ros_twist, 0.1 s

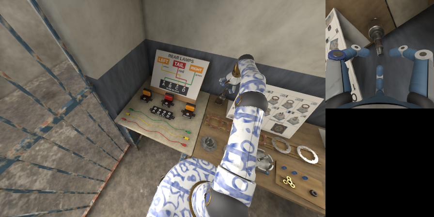R 777 14 988, 30 -3 -95, 86 44 26, 48, tips 0 -32 133, 27 16 133, -27 16 133. Base. Camera 7 182 1583, 54 25 -81, 42 -91 0

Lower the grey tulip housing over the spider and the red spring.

twist: {linear: {x: 0.023, y: 0.002, z: -0.086}, angular: {x: 0.23, y: -0.07, z: -0.43}}
gripper: {position: 0.048}
thumb: {thumb_x: 0.000, thumb_y: 0.000, thumb_z: 0.000}
index: {index_x: 0.000, index_y: 0.000, index_z: 0.000}
middle: {middle_x: 0.000, middle_y: 0.000, middle_z: 0.000}
cmd_vel: {linear: {x: 0.000, y: 0.000}, angular: {z: 0.00}}
